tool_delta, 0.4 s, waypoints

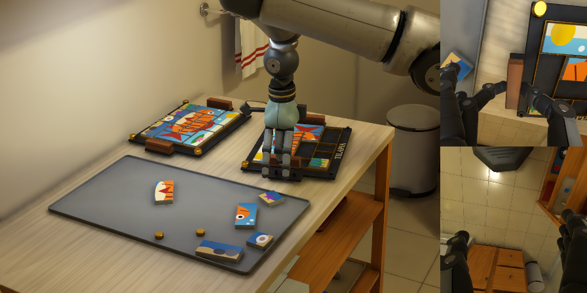R 605 575 1315, 0 100 0, -96 0 29, 126, tips 0 -75 145, 23 74 147, 0 74 147, -23 74 147. L 105 718 1365, 1 100 0, 31 0 95, 13, tips 0 16 144, 23 -80 145, 0 -15 145, -23 -78 145. Base. Camera 1632, -3 45 89, 100 6 0

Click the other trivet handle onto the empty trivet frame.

R500500500500500500500 L495504505500500500487t500474486i500499499m500538477r500500500 B500500500
